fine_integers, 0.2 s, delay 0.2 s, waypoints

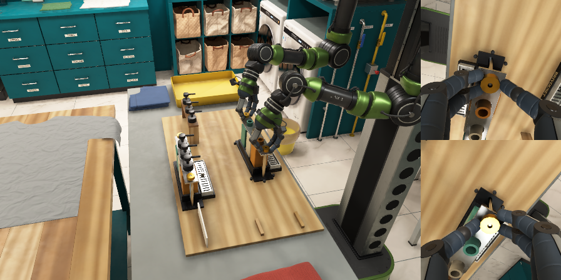R 490 -118 152, -1 0 -100, -79 -61 1, 21, tips 0 -22 145, 12 17 146, -12 17 146. L 492 107 154, -1 0 -100, 99 14 -1, 20, tips 0 20 143, 12 -18 146, -12 -17 145. Base. Camera 856 943 835, -16 -79 -59, -98 21 -1
49017,-11777,15245,28155,-13773,-107,2145,0,-2180,14516,1151,1680,14617,-1152,1670,14624,49179,10724,15424,-20504,-23698,77,2039,0,2006,14335,1151,-1835,14602,-1152,-1651,14531,0,0,0

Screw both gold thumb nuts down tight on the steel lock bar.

49189,-11703,15239,31392,1513,-51,2816,0,-2276,14510,1151,2168,14626,-1151,2154,14632,49351,10772,15476,-6567,-30717,-8,2163,0,1985,14316,1152,-1950,14604,-1151,-1715,14517,7,-15,6
